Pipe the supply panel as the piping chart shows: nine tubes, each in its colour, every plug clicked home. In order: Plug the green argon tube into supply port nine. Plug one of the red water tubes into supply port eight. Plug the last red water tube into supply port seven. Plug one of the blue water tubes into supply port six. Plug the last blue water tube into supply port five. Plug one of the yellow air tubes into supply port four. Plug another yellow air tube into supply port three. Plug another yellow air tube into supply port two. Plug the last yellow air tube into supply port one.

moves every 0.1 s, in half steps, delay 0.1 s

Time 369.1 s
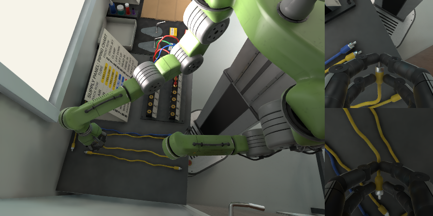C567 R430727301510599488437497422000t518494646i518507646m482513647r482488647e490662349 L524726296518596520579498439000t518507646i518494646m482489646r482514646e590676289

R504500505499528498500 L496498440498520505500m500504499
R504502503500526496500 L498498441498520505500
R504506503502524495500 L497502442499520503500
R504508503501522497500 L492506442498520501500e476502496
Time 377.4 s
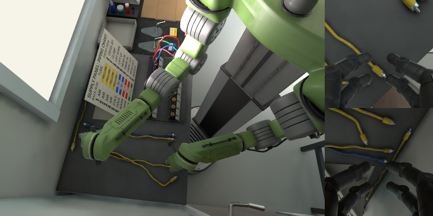C567 R430705303465587535407474474022t518481647i518519647m482519646r482481647e502658339 L519730281492600506583503556021t518519647i518481647m482481646r482519646e597676298

R484518532493520498500 L494498539504464499500e501504498
R482520532491522498500 L492496540504464499500e499498498
R480520531491520498500 L493496541502464499500e497498497
R478522531491520496500 L494496543502464499500
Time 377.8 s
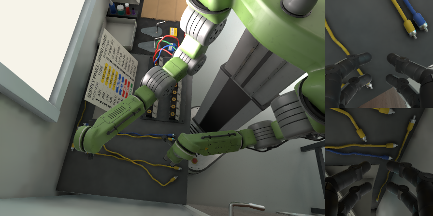C567 R426709309472590535404474490022t518481647i518519647m482519646r482481647e499658341 L517729289491599505565502576021t518519647i518481647m482481646r482519646e598677297

R474524532491520496500 L492496544501464498500
R474526532489518497500 L490496544501464498500
R472528533489518499500 L488496547501464498500
R469528531489518499500 L489496549501464498500
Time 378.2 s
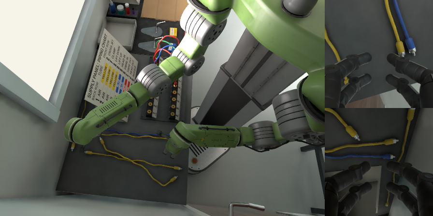C567 R421715316480593532403477505022t518481647i518519647m482519646r482481647e494658344 L515729298492600503544501590021t518519647i518481647m482481646r482519646e596675296

R467530532489518497500 L489494549501464498500
R466530533487518497500 L486496547499464496500
R466530533487516497500 L486496546499464496500
R469526530489514499500 L489496541499470498500
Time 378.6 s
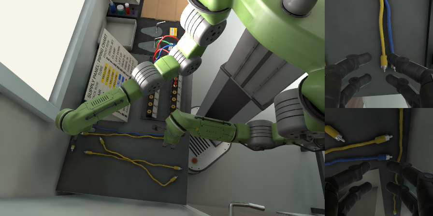C567 R414721322486595527404480520022t518481647i518519647m482519646r482481647e488659347 L512728308493600501518500598021t518519647i518481647m482481646r482519646e592673296

R477520523492510500500 L492496531501476498500
R489510513496506501500 L497498518502486499500
R499502504498502501500
hold
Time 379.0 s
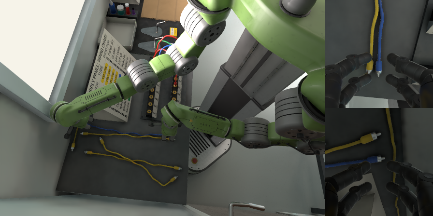C567 R409726327489597522406483529022t518481647i518519647m482519646r482481647e484659349 L509728314495600500501500600021t518519647i518481647m482481646r482519646e588671297

L502498499
hold
hold
hold
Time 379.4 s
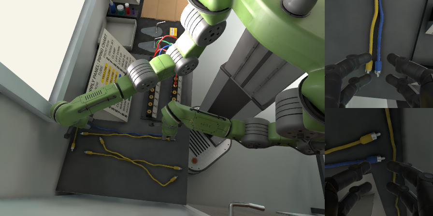C567 R409726327489597522406483529022t518481647i518519647m482519646r482481647e484659349 L509728314495600500501500600021t518519647i518481647m482481646r482519646e588671297

hold
hold
R504514499t500506500i500495500m500496500r500505500e502516499 L504498501e498498501
R506532498501498502500e499514498 L506498500e502508499
R506544498t500506500i500495500m500496500r500505500e501504498 L508500500e502512499
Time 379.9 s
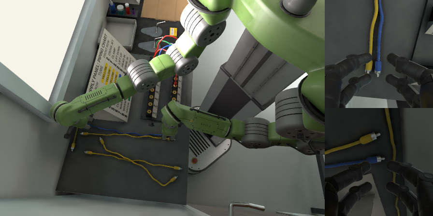C567 R409727327489597522406483529020t518482647i518518647m482518646r482482647e484660349 L509728314495600500501500600021t518519647i518481647m482481646r482519646e588671297

R504540499500498500500t500505500i500494500m500496500r500505500e499494498 L506498498500502500500e502510499
R504536501500498500500i500495500m500496500r500505500
R502526499m500496500
R502518499t500503499i500496499m500497499r500503499 L502500501
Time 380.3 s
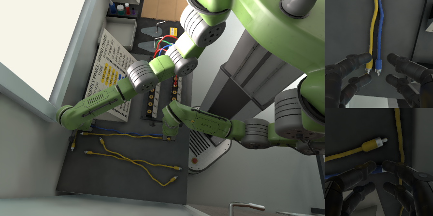C567 R409736327489597522405483528006t518490647i518512647m482513646r482488647e484661349 L510727314495600500502500600021t518519647i518481647m482481646r482519646e588673297

R504512499t500501500i500499500m500497500r500501500
R502506491r500501500
R500502479t500499500
R498498471
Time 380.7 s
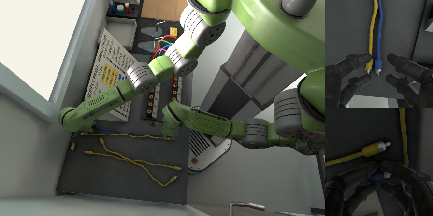C567 R409739326488597522405482527002t518491647i518509647m482510646r482490646e483662348 L510728314495600500502500600021t518519647i518481647m482481646r482519646e588673297

R500498469
R498492471
R499484475
R500470479
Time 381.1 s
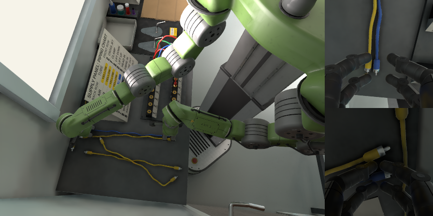C567 R409739320488597522405482527003t518491646i518509647m482509646r482491646e481660344 L510728314495600500502500600021t518519647i518481647m482481646r482519646e588673297

R502462485500498500500
R504458491499494498500
R507462496499486496500
R508474500499474496500
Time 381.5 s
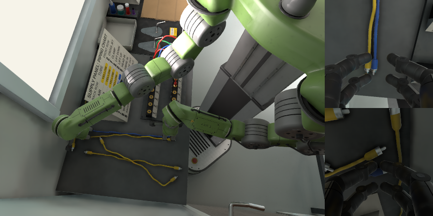C567 R409732316488597522405483526003t518491646i518509647m482509646r482491646e481656343 L510728314495600500502500600021t518519647i518481647m482481646r482519646e588673297

R511488503498466494500
R514496504496462493500
R514496504496462493500
R514498504496460493500
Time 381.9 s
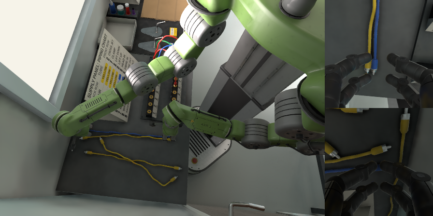C567 R410729316487598517401487504003t518491646i518509647m482509646r482491646e484657345 L510728314495600500502500600021t518519647i518481647m482481646r482519646e588673297

R514496504498460492500t500497500i500503500m500503500r500497500
R515498502497462490500t500491500i500509500m500509500r500491500
R513496503495462491500t500491500i500509500m500510500r500490500
R513496503496460493500
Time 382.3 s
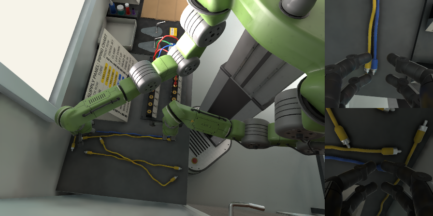C567 R413728317489599511403492476009t518487646i518512647m482512646r482488646e486659348 L510728314495600500502500600021t518519647i518481647m482481646r482519646e588673297

R514496504496460493500
R514498504498462492500m500501500r500499500
R513498503498462492500
R513498503496462493500
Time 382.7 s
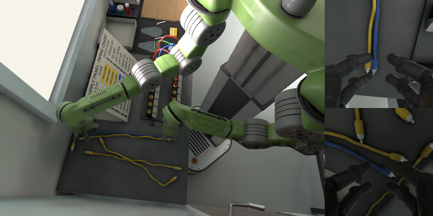C567 R415728317492599506414496449022t518481646i518519647m482519646r482481646e488661351 L510728314495600500502500600021t518519647i518481647m482481646r482519646e588673297

R513496503496462493500
R513496503498462492500
R513496503498460492500
R514496504496460493500
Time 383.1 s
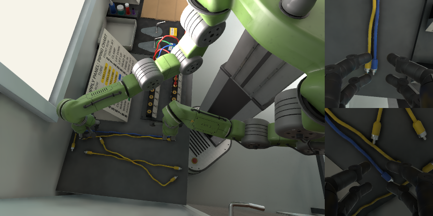C567 R418728317496600502431499427022t518481646i518519647m482519646r482481646e489661352 L510728314495600500502500600021t518519647i518481647m482481646r482519646e588673297

R513498503495462491500
R513496503498462492500
R513496503498462492500
R513498503496468493500
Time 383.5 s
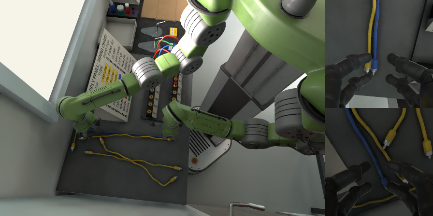C567 R420727318501600499455500411022t518481646i518519647m482519646r482481646e489661353 L510728314495600500502500600021t518519647i518481647m482481646r482519646e588673297

R509498502496474495500
hold
R502496499500496500500
hold
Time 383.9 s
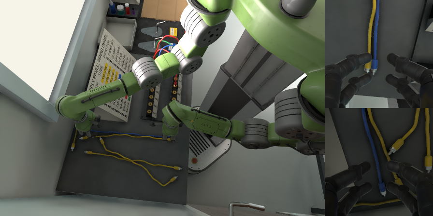C567 R422727318505600498472499404022t518481646i518519647m482519646r482481646e488661353 L510728314495600500502500600021t518519647i518481647m482481646r482519646e588673297

hold
R502500501
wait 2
R504500501 L504498499
hold
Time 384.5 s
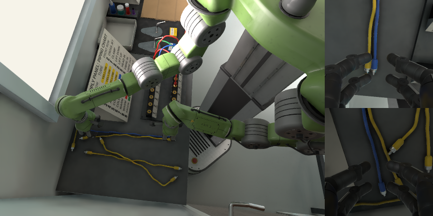C567 R422727318505600498472500404022t518481646i518519647m482519646r482481646e488661353 L510728314495600500502500600021t518519647i518481647m482481646r482519646e588673297

hold
hold
L491508498499500498500t500495500i500506500m500504500r500496500
L481518497499502496500
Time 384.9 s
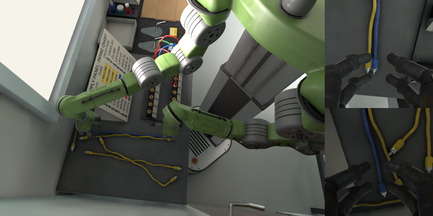C567 R422728318505600498472500404022t518481646i518519647m482519646r482481646e488662354 L511727314495600500502500600021t518519647i518481647m482481646r482519646e589673297

L472524497499502496500t500495500i500506500m500504500r500496500
L470526498499504496500t500495500i500505500m500505500r500496500
L475524499t500496500r500496500
L481518497499502498500m500505500r500496500
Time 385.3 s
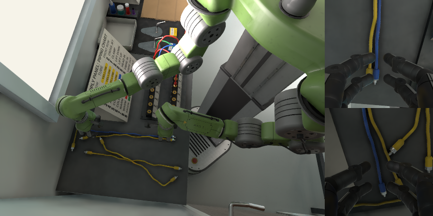C567 R422728318505600498472500404022t518481646i518519647m482519646r482481646e488662353 L505732313499600500503500600009t518513647i518488647m482485646r482515646e582674299

Lt500497499i500505498m500504499r500496499
L499502498t500493497i500511495m500510496r500490496
L502506501t500500501i500499500m500501500r500499500
L502514501t500502501i500497501
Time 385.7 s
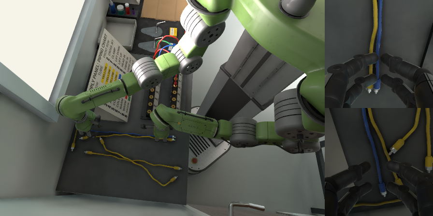C567 R422728318505600498472500404022t518481646i518519647m482519646r482481646e488662354 L502735313500600499504501600000t518508646i518493645m482491645r482509645e578675299

L502520501m500497502
L502522499r500501501
L502520499
L502514499t500503500i500496500m500497500r500503500
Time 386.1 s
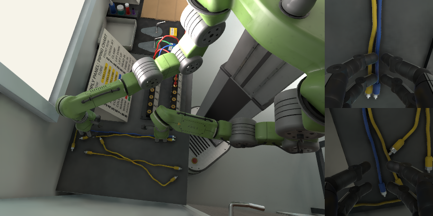C567 R422728318505600498472500404022t518481646i518519647m482519646r482481646e488662354 L502739313500600499504501600003t518510647i518491646m482491646r482510646e578676299

L502508499t500508500i500491500m500490500r500508500
Lt500513500i500483501m500481501r500514501
Lt500515500i500477501m500475501r500516501
R500498500 L504504499i500477501m500476501r500511500
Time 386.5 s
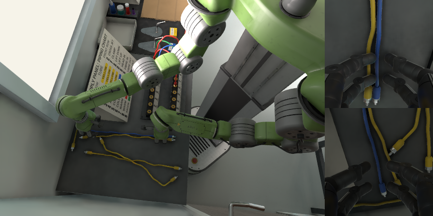C567 R422727318505600498472499404022t518481646i518519647m482519646r482481646e488662354 L502740313500600499504501600016t518517647i518486645m482486645r482517647e578677299

Li500481500m500481500
Lm500488500r500503500
Lr500502500
Li500498500m500498501
